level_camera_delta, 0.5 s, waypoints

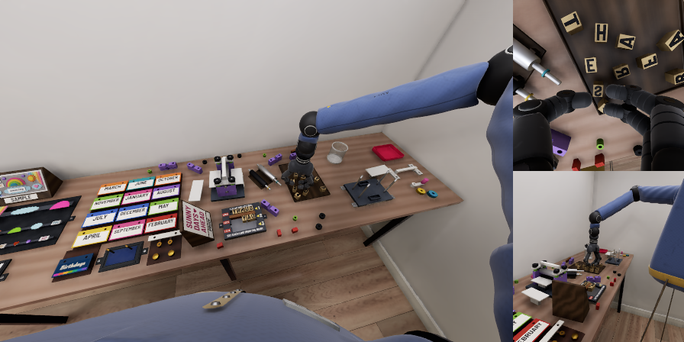R 200 702 531, 1 100 0, 98 -1 -22, 18, tips 0 -21 159, 15 20 160, -15 20 160. Base. Camera 756, 0 75 67, 100 0 0

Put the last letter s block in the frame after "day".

R499526499501501500501t500500500i500500500m500500500 B500500500
